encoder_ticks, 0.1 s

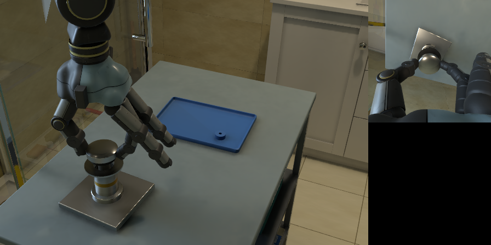R joints 9 54 46 90 -45 56 -151, 752 262 974, 0 0 -100, -92 -40 0, 47, tips 0 -38 176, 30 114 166, 0 33 178, -30 117 163. Torso joints 577. Camera 289 726 1462, 44 -70 -57, -85 -53 0
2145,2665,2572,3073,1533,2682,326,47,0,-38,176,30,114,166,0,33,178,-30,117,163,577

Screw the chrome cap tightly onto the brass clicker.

2116,2643,2521,3071,1583,2661,539,33,0,-19,171,30,110,169,0,8,169,-30,109,169,577
